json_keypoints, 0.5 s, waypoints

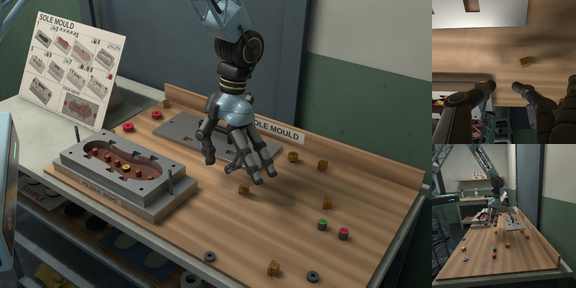R 601 195 99, -20 -13 -97, 55 -84 0, 32, tips 0 -29 176, 30 125 156, 0 27 178, -30 125 157. Base. Camera 314 -640 729, 26 79 -55, 95 -32 0
{"arm": {"points": [624.4, 210.8, 216.1, 586.3, 217.2, 99.5, 614.9, 173.5, 99.5], "thumb": [0.0, -28.7, 175.9], "index": [30.3, 125.0, 156.5], "middle": [0.0, 26.8, 177.7], "ring": [-30.3, 124.9, 156.8]}, "base": [0.0, 0.0, 0.000]}

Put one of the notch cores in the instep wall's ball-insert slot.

{"arm": {"points": [672.0, 165.5, 200.0, 636.9, 197.4, 86.8, 628.7, 145.8, 86.8], "thumb": [0.0, -28.3, 175.8], "index": [30.3, 125.9, 156.0], "middle": [0.0, 26.3, 177.9], "ring": [-30.3, 124.8, 156.9]}, "base": [0.3, 0.0, 0.000]}
